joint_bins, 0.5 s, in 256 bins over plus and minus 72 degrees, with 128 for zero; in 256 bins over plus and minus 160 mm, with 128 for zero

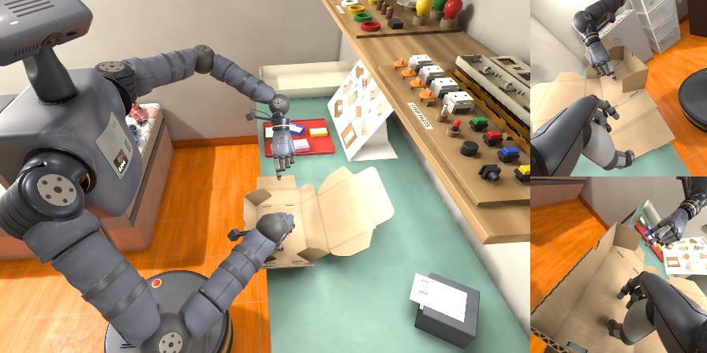R joints 37 31 -53 97 64 -61 -45, 495 -49 867, 19 0 -98, 5 100 1, 24, tips 13 21 123, 14 76 124, 6 44 71, -10 41 63, -21 39 57. L joints 79 52 -102 84 128 -53 -77, 513 216 914, -3 -6 -100, -2 100 -6, 40, tips 15 -9 124, 15 -84 125, 6 -44 74, -10 -40 66, -21 -39 59. Torso joints 763. Base. Camera 449 -629 1664, 2 74 -68, 100 -6 -4

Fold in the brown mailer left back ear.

128 128 128 128 128 128 128 94 128 128 128 128 128 128 128 128 129 128 128 128 128 128 129 128 123 130 117 129 122 125 114 128 128 128 128 128 128 128 128 128 128 127 128 128 128 128 129 128 128 128
